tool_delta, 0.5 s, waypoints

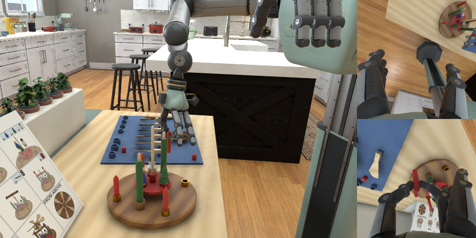R -18 356 838, -11 97 -19, 65 -7 -76, 7, tips 0 -13 144, 23 87 141, 0 11 146, -23 79 144. L 153 14 437, 0 100 0, -27 0 96, 126, tips 0 76 145, 23 -74 147, 0 -74 147, -23 -74 147. Base. Camera 493, 1 34 94, 100 -3 0

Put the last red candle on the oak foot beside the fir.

R473611524496500486493t500521489i500501500m500468479r500500500 L500499501500500500500 B500500500
